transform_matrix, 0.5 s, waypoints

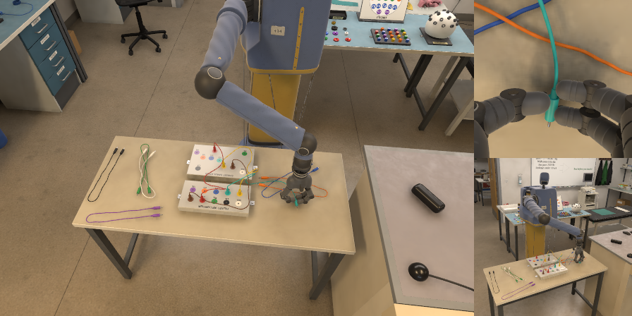R 811 33 15, 12 2 -99, -13 99 0, 4, tips 0 -15 159, 15 12 160, -15 12 160. Base. Camera 1591 -226 1249, -64 -1 -77, -1 100 0
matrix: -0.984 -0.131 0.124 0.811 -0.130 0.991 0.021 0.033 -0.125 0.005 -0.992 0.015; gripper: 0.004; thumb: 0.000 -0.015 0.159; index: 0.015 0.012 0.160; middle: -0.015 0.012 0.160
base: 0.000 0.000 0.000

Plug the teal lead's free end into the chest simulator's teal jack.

matrix: -0.984 -0.132 0.123 0.810 -0.131 0.991 0.021 0.033 -0.124 0.004 -0.992 0.039; gripper: 0.000; thumb: 0.000 -0.008 0.155; index: 0.015 0.008 0.158; middle: -0.015 0.008 0.158
